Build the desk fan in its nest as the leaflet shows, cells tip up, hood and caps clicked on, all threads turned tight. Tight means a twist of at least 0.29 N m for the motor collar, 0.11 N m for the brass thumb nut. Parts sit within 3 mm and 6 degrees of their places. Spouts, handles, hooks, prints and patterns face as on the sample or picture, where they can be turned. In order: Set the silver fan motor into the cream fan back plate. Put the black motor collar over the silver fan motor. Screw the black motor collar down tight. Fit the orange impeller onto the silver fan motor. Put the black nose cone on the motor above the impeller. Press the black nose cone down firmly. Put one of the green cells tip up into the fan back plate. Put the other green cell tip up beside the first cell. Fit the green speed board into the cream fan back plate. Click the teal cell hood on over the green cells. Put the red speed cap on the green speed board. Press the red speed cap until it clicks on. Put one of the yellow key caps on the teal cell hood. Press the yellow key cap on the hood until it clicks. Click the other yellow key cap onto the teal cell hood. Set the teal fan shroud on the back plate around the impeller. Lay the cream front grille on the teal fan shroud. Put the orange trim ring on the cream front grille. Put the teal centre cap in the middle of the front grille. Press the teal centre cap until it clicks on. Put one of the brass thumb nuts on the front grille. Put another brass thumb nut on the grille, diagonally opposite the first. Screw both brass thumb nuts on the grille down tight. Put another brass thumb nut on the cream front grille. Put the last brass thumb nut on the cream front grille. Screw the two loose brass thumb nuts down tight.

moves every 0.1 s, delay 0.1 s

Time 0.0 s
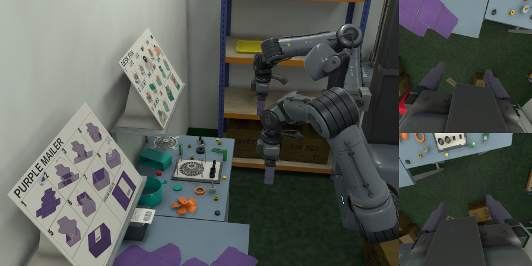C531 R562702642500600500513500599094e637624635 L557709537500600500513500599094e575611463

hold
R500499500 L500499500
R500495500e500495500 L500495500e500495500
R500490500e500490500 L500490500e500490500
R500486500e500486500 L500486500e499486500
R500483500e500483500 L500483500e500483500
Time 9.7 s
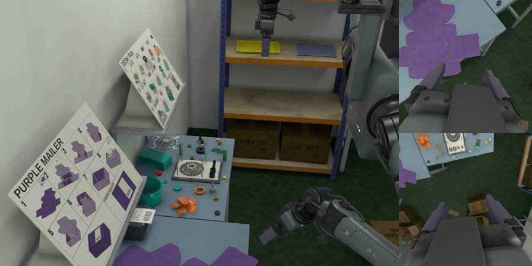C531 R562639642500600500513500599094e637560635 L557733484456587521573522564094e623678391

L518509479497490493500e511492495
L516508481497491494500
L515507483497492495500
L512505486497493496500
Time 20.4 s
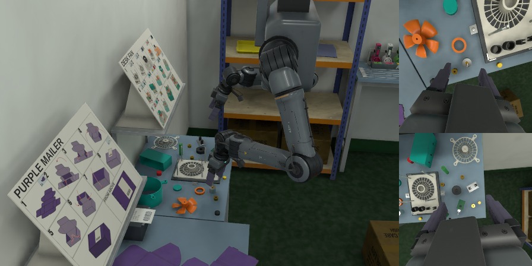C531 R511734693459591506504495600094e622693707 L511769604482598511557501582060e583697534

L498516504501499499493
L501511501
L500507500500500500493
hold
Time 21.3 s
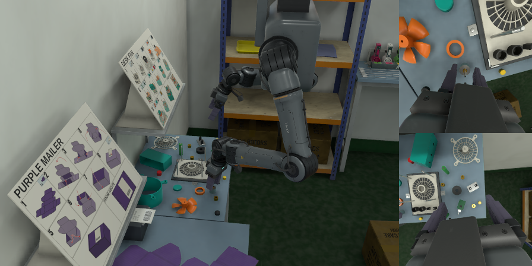C531 R511734692459591506503495600094e622693706 L511774605483598512557500582039e582698535

L500504500
L500505499500500500497
L500505500
L500504500
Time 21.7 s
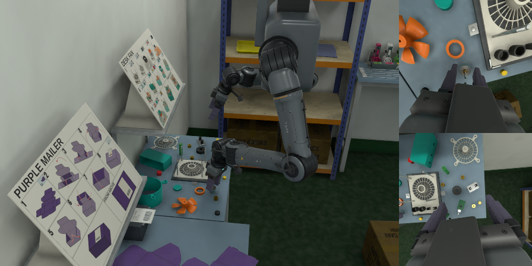C531 R511734692459591506503495600094e622693706 L511776605483598512557500582039e581698535

L499503500
hold
hold
L501500500
hold
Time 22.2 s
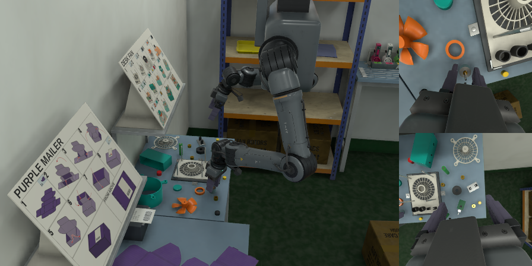C531 R511734692459591506503495600094e622693706 L511777605483598512557500582036e581698535

hold
hold
L500500500500500500493
hold
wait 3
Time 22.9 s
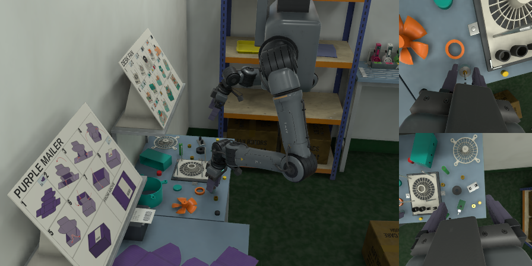C531 R511734692459591506503495600094e622693706 L511777605483598512557500582029e581698535

L500500500500500500493
hold
L500500500500500500493
L499497500
L499492500
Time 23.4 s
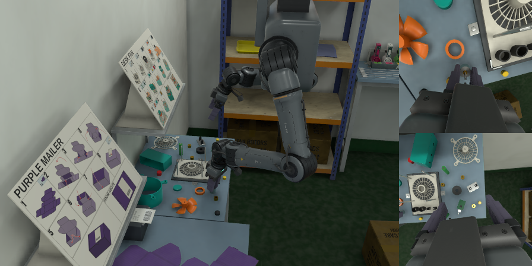C531 R511734692459591506503495600094e622693706 L511777605483598512557500582026e581698535

L492487504
L480483509
L469482516
L463484522
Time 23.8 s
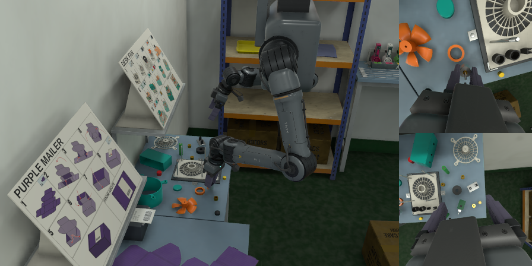C531 R511734692459591506503495600094e622693707 L505771607483598512557500582026e579701543

L462487528
L466489535
L476492541
L488495546
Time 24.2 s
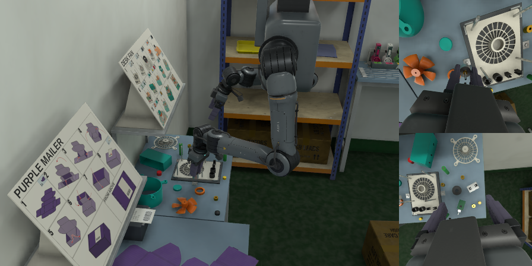C531 R511734693459591506503495600094e622693707 L489765621483598512557500582026e565706557

L496495547
L501492544
L502496533
L501508516
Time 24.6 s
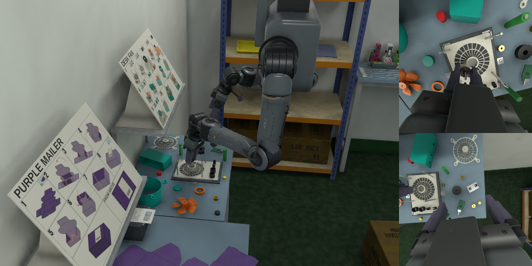C531 R511734693459591506504495600094e622693707 L488762641483598511557500582026e554706565

L500513504
L500510500
L500507500
L500505500
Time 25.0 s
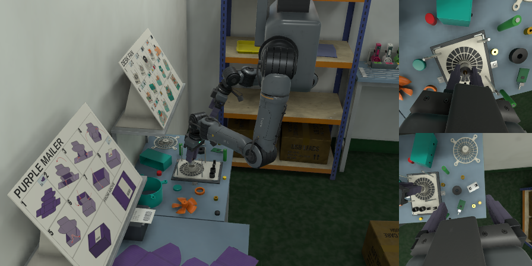C531 R511734692459591506503495600094e622693706 L488767643483598512557500582026e553706566

L500503499
L500502499
hold
hold
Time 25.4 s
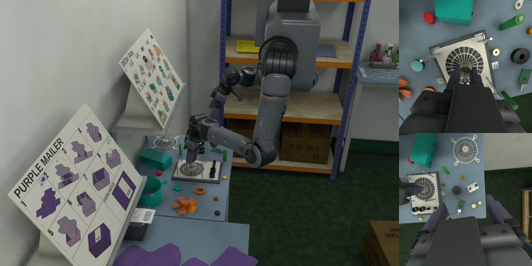C531 R511734692459591506503495600094e622693706 L488768643483598512557500582026e553706565

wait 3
L500501500
L500503500
L500505500
L500506500
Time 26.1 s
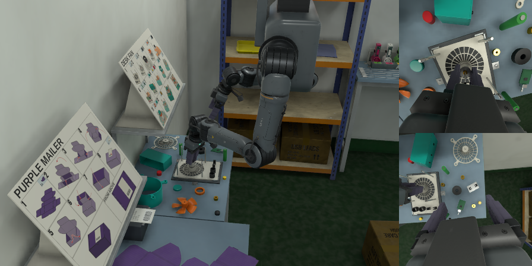C531 R511734692459591506503495600094e622693706 L488770643483598512557500582026e552706566

L500506500
L500507500
L500507500
L500506500
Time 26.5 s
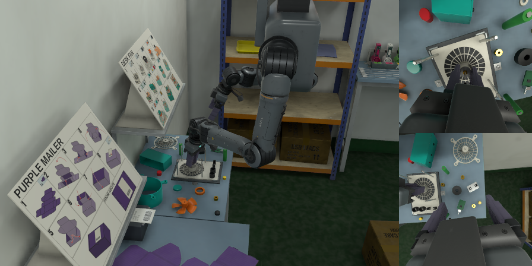C531 R511734692459591506503495600094e622693706 L488773643483598512557500582026e552706566

L500504500
L500503500
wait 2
R500500500500500500493 L500502500500500499510
L500502500500500499509
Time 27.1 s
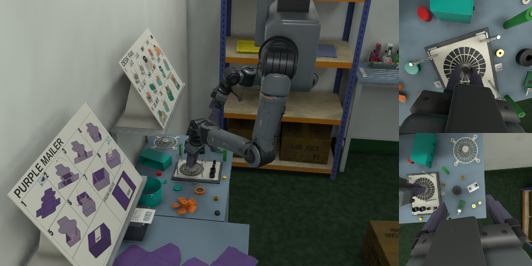C531 R511734692459591506503495600094e622693707 L488774643483598512557500582026e552706566

hold
hold
R500500501500500500493
L500500500
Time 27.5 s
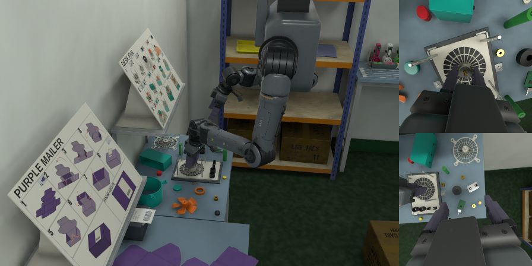C531 R511734693459591506503495600081e622693706 L488774643484598512557500582035e552706566

R500500500500500500493
hold
R500500500500500500493
hold
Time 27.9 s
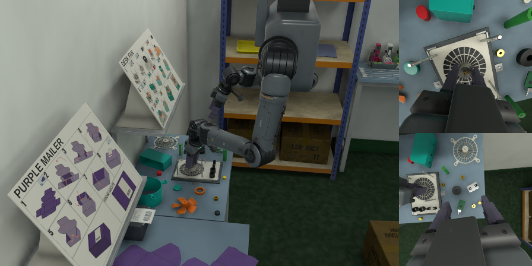C531 R511734693459591506504495600067e622693706 L488774643484598512557500582035e552706566

R500500500500500500493
hold
hold
hold
R500497499 L500496500
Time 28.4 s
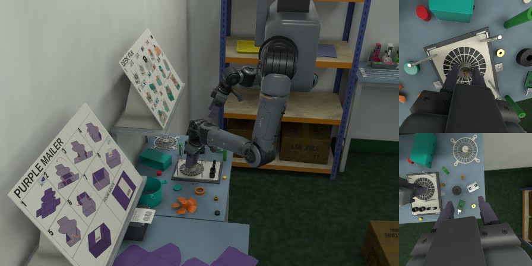C531 R511734693459591506504495600059e622693706 L488774643484598512557500582035e552706566

R500492499 L500490500
R497494499500499497497 L500481497
R493502496500497493500 L500469493500499500500
R489516491500496489500 L497470480500495500500
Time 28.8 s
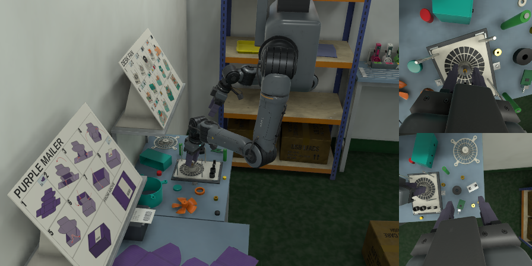C531 R510732692462592506502495600059e618697696 L488768642484598512557500582035e554706565

R487532491500495487500 L494484464500490499500
R487542491500494487500 L494499453501486499500
R487546489499493486500 L493509448501485501500
R487546490499493486500 L491513448500486502500
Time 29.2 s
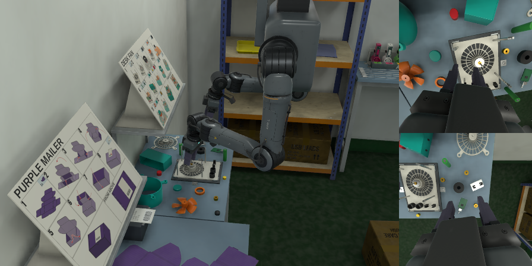C531 R504750687483598503491496599056e603703691 L485763622482598510540498592035e564706558

R487545490499494487500 L489511448500486502500
R490543493499496490500 L491510448500486501500
R494540495499497493500 L494509447500486501500
R497532498499498496500 L496507449500486501500
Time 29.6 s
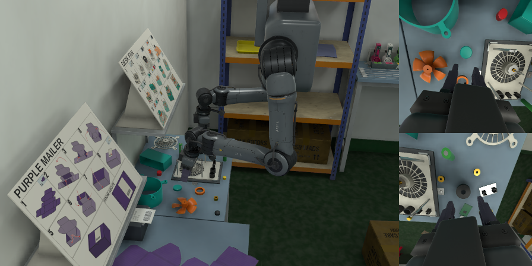C531 R499769684499600501483499599056e590706689 L482768599478597506519499598035e573705553

R498522499 L498507451499486500500
R499514500 L500509461499489499500
R500509501 L501510476499493499500
R501505501 L501510489499497499500
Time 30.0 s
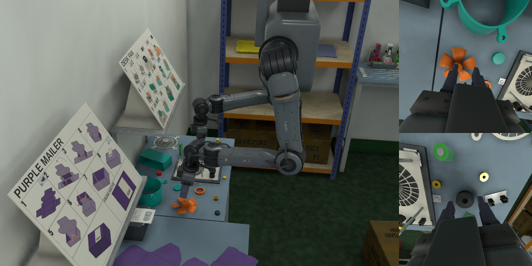C531 R499776684500600500483500598056e587706690 L481771583478598502504499600035e578704553

L500509496
L500506499
hold
R500500500
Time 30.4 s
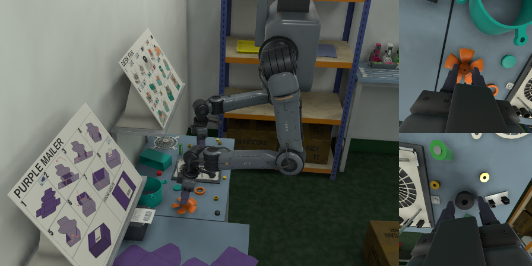C531 R499777684500600500483500598056e587706690 L482774581479598501502500600035e578704553

hold
hold
R500502499
R500504498
R500508499
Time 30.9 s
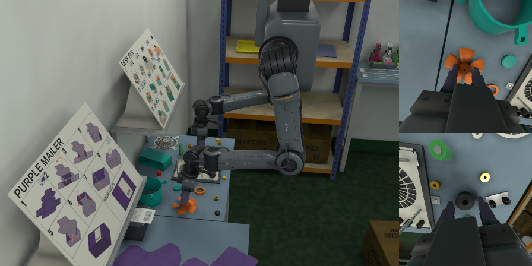C531 R499778683500600500483500598056e587706690 L482774581479598501502500600035e578704553

R500511500
R500508500
R500503500
R500501500
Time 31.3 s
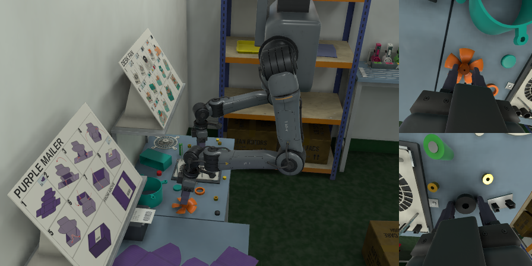C531 R499781683500600500483500598056e587706691 L482774581479598501502500600035e578704553

hold
hold
R500500500500500500493
hold
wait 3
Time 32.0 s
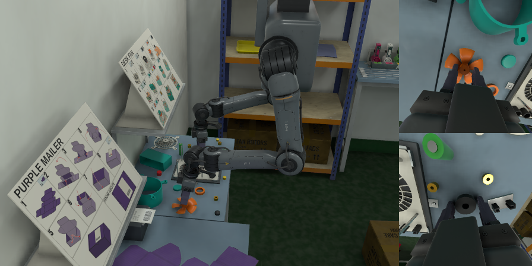C531 R499781683500600500483500598049e587706691 L482774581479598501502500600035e578704553

R500500500500500500493
hold
hold
R500499500
R500493500500500500493
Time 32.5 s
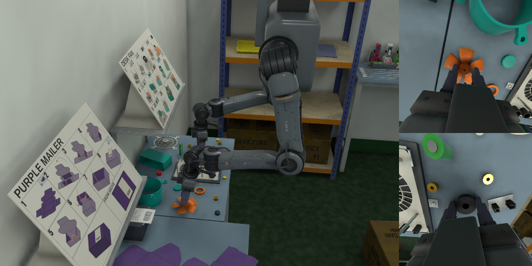C531 R499781683500600500483500598047e587706691 L482774581479598501502500600035e578704553

R499486498500499500504
R497476490500498500500
R495468481500496499500
R491469468500493499500
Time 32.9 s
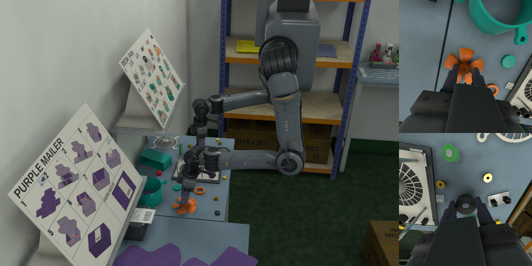C531 R498771679500600500479500598047e587706689 L482774581479598501502500600035e578704553

R488474457500490500500
R487478452500489500500
R487480452500489500500
R486482451500489500500
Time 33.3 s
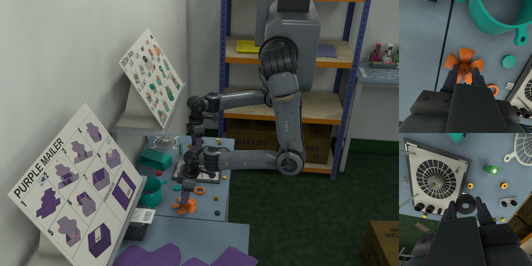C531 R492761659500600501464499593047e578707686 L482774581479598501502500600035e578704553

R487487453499490500500
R491505465499492500500
R495523480500495500500
R498528493
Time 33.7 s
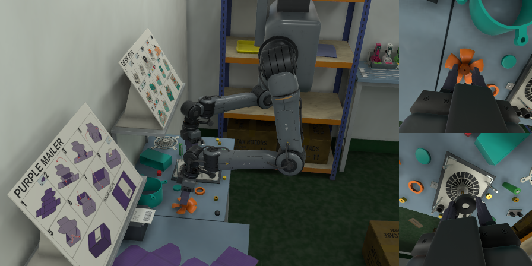C531 R488762643500600501453499588047e569706683 L482774581479598501502500600035e578704553

R499524499
R500516500
R501510500
R500507500
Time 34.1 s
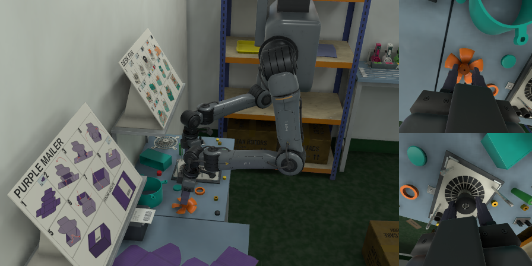C531 R488770643500600500453500588047e568706684 L482774581479598501502500600035e578704553

R500505500
R500503500
hold
hold
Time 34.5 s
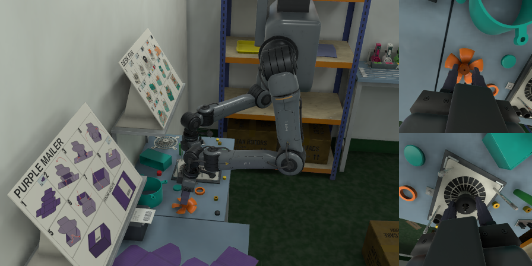C531 R488772643500600500453500588047e568706684 L482774581479598501502500600035e578704553

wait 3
R500502499
R500504499
R500505499
R500506500
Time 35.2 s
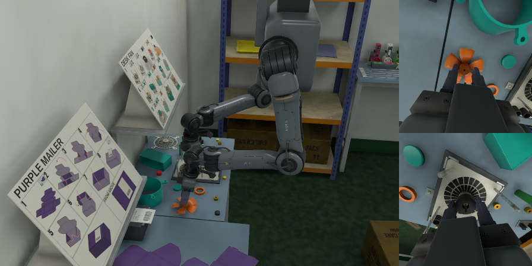C531 R488773642500600500453500588047e567706684 L482774581479598501502500600035e578704553

R500506500499498500500
R500503500499489500500
R500502500500478500500
R500502500500464500500
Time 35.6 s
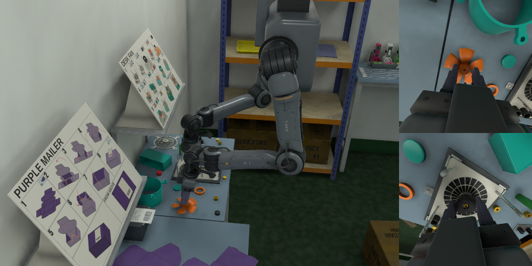C531 R488774642500600500442500581048e567706684 L482774581479598501502500600035e578704553

R501502501500450500500
R501502502500445500500
R500502502500445500500
R500502502501443500504
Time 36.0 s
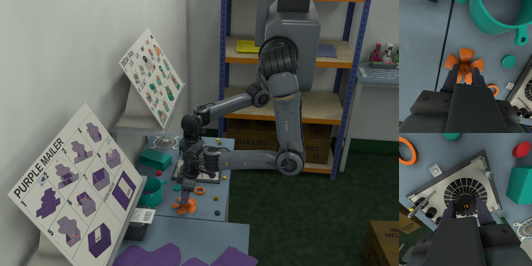C531 R488774642500600499402500521047e563705686 L482774581479598501502500600035e578704553

R500501502501444500504
R499501502500444500500
R499501501500443500504
R499500501500445500504
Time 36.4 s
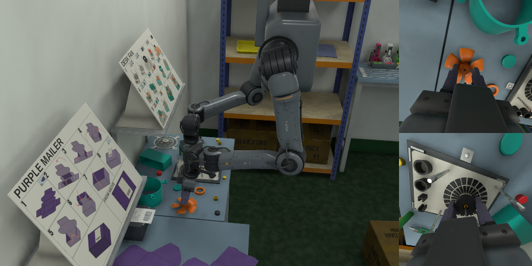C531 R488775642500600500415500447048e556703688 L482774581479598501502500600035e578704553

R499500501500445500504
R499500501500455500500
R500500500500469500504
R501500500500490500504
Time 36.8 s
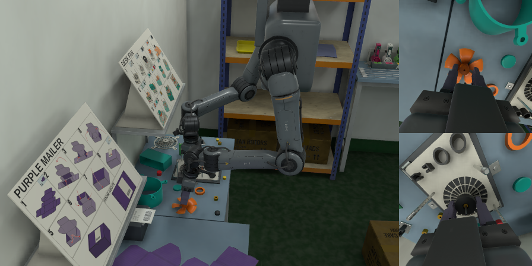C531 R488775642500600500460500408048e548700693 L482774581479598501502500600035e578704553

R501500500500513500500
R500500500500533500500
R500500499500547500500
R500500499500551500500
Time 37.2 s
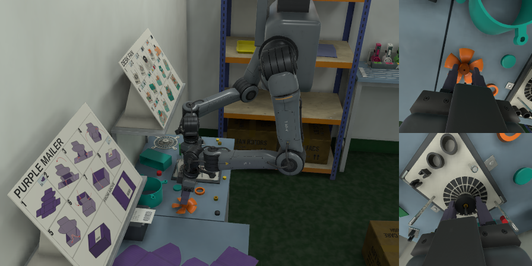C531 R488775642500600500426500433047e553702690 L482774581479598501502500600035e578704553

R501500499500552500500
R501500500500552500500
R500500499500552500500
R500500499500553500500
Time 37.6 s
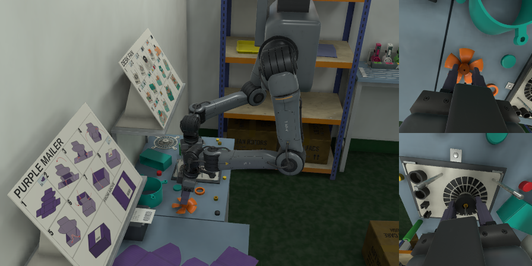C531 R488775643500600500400500505047e561705687 L482774581479598501502500600035e578704553

R500500499500552500500
R500500499500552500500
R499500499500552500500
R499500500500552500500
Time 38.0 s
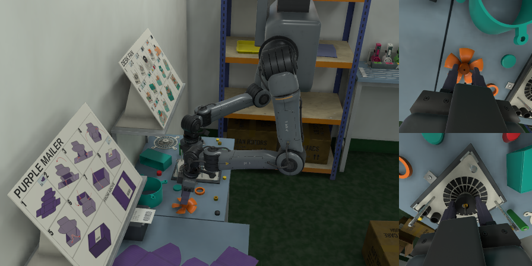C531 R489775642500600500434500575047e566706684 L482774581479598501502500600035e578704553

R499500500500552500500
R499500500500552500500
R499500500500551500500
R499501500500551500500
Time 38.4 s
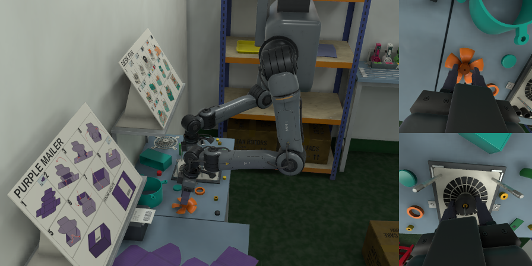C531 R489775642500600500507500600047e568706682 L482774581479598501502500600035e578704553

R498501500500551500500
R499501501500551500500
R499501501500551500500
R499501501500551500500
